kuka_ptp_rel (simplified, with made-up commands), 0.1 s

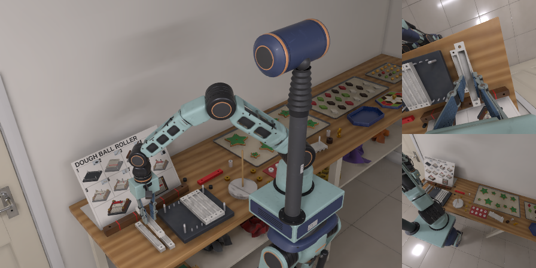R joints -66 42 -16 91 15 48 48, 345 450 124, 1 1 -100, 7 100 1, 22. Torso joints 448. Base. Camera -760 989 1210, 69 -51 -52, -62 -78 -6

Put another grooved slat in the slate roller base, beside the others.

PTP_REL {A1 0.48, A2 -2.33, A3 -0.24, A4 2.99, A5 -0.35, A6 -0.70, A7 -0.97}
GRIP(9.8)
